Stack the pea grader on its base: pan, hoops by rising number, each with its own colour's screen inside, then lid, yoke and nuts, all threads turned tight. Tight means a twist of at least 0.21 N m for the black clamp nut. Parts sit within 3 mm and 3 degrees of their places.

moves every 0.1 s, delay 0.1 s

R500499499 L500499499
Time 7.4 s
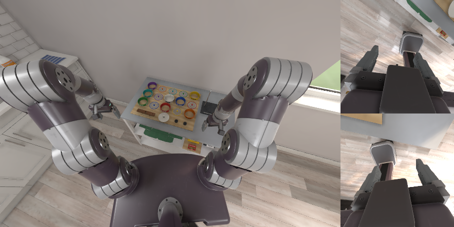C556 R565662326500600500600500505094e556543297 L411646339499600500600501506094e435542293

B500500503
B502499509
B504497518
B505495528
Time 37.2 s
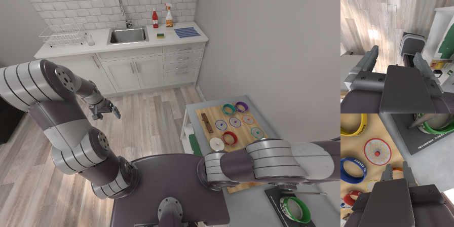C556 R640683261511599497487498401029e603564264 L411646339499600500600501506094e434542293

R534502547502485494500
R534501547502485495500
R533501547502485496500
R532501546501485497500
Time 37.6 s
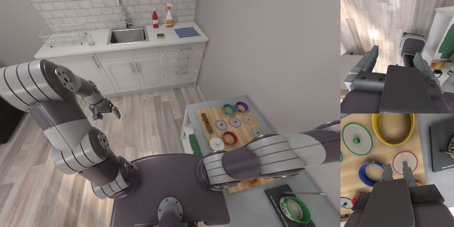C556 R656684283518598501512499401029e609570277 L411646339499600500600501506094e434542293

R532501545501485497500
R530503542501489498500
R526505537501493499500
R517508525501496499500
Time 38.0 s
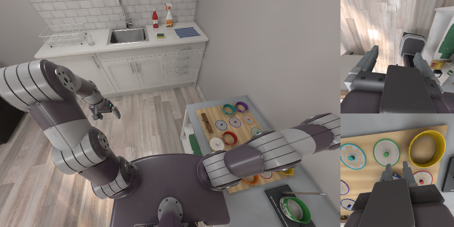C556 R669685301519598505529499404029e613580286 L411646339499600500600501506094e434542293

R509510514
R504507505
hold
hold
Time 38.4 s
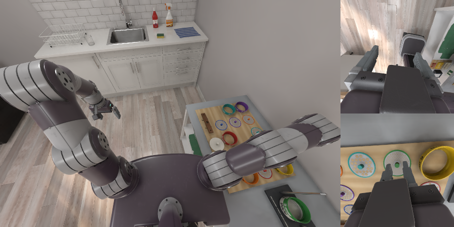C556 R673688306520598506532499405029e614584288 L411646339499600500600501506094e434542293

R499498500
R499499500
R498503500
R497508500
R497513501
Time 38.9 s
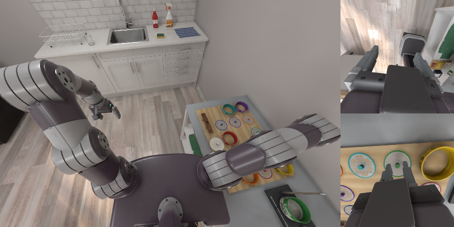C556 R673689307520598506532500405029e615584288 L411646339499600500600501506094e434542293

R498517500
R498515500
R499510499
R499505499
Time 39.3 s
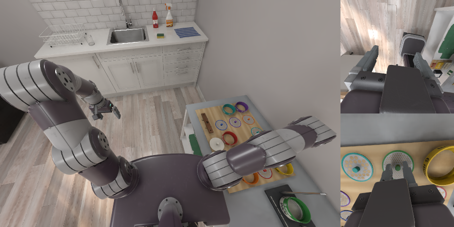C556 R672696307520598506532500405029e616589289 L411646339499600500600501506094e434542293

hold
hold
R499498499501500500470
hold
